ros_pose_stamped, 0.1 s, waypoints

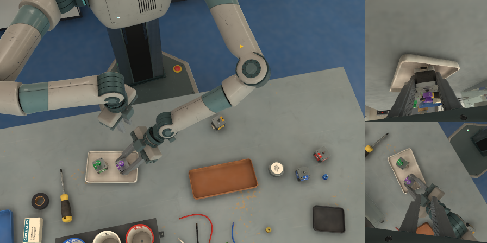R 517 -147 1066, 0 0 -100, -66 75 0, 23. L 569 -201 826, 15 -73 -67, 98 21 0, 41. Base. Camera 1046 -113 2270, -37 11 -92, 30 95 0
right_pose: {position: {x: 0.5172, y: -0.1467, z: 1.0665}, orientation: {x: -0.352, y: 0.936, z: 0.002, w: 0.000}}
right_gripper: {position: 0.0227}
left_pose: {position: {x: 0.5691, y: -0.2007, z: 0.8264}, orientation: {x: 0.574, y: 0.709, z: -0.258, w: 0.318}}
left_gripper: {position: 0.0415}
base: {forward: 0.0000, left: 0.0000, turn_left: 0.000}

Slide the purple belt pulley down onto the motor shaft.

right_pose: {position: {x: 0.5169, y: -0.1467, z: 1.0667}, orientation: {x: -0.353, y: 0.936, z: 0.001, w: 0.002}}
left_pose: {position: {x: 0.5691, y: -0.2008, z: 0.8272}, orientation: {x: 0.574, y: 0.710, z: -0.259, w: 0.317}}
left_gripper: {position: 0.0720}
base: {forward: 0.0007, left: 0.0001, turn_left: 0.000}
